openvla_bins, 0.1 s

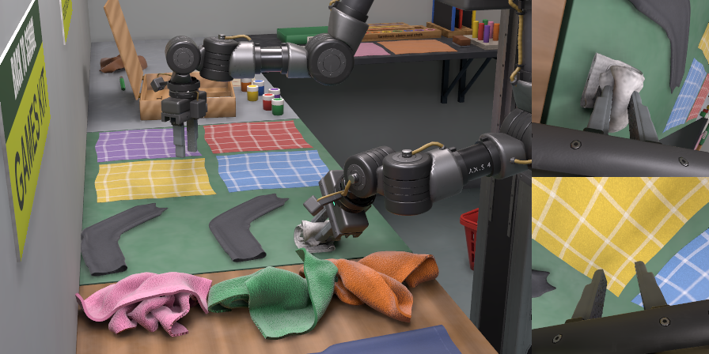R -174 -61 1793, 1 94 34, 48 -30 82, 36. L 99 93 1491, -36 49 79, -23 -87 43, 20. Base. Camera 1437, -1 -94 -34

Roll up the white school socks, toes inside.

128 128 128 128 128 128 84 128 128 127 127 128 128 58 128 128 128
